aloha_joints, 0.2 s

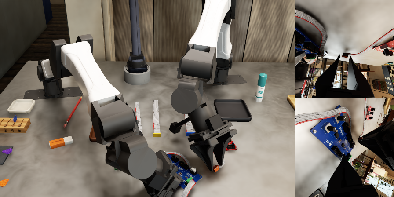R joints 21 65 44 43 45 21, 537 26 16, 6 79 -61, -24 61 76, 0. L joints 31 36 85 35 125 41, 509 121 21, 58 33 -75, -35 93 13, 26. Camera 1047 -132 550, -85 14 -52, 16 99 0
[0.533, 0.624, 1.490, 0.611, 2.182, 0.713, 0.35, 0.369, 1.132, 0.764, 0.743, 0.777, 0.364, 0.00]

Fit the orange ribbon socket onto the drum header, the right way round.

[0.548, 0.668, 1.420, 0.692, 2.251, 0.824, 0.35, 0.369, 1.132, 0.764, 0.743, 0.777, 0.364, 0.00]
